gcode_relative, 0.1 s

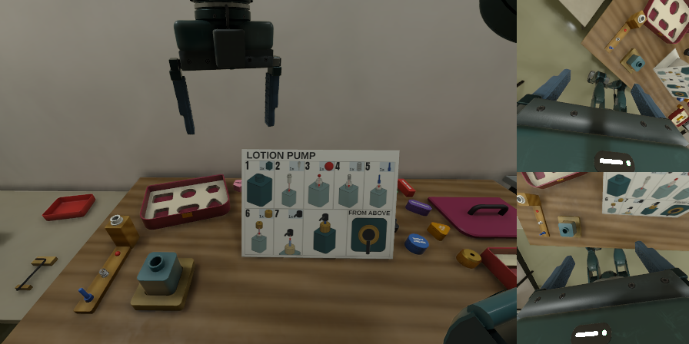R 412 -60 402, 0 0 -100, 0 -100 0, 110. L 341 389 386, 16 -16 -97, 24 -95 19, 110. Base. Head -15 34. Camera 115 -23 512, 80 -21 -57, -26 -97 0

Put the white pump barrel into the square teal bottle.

T2 G91 G1 X1.4 Y16.2 Z-13.3 A-1.8 B-0.6 C0.6 S110.0
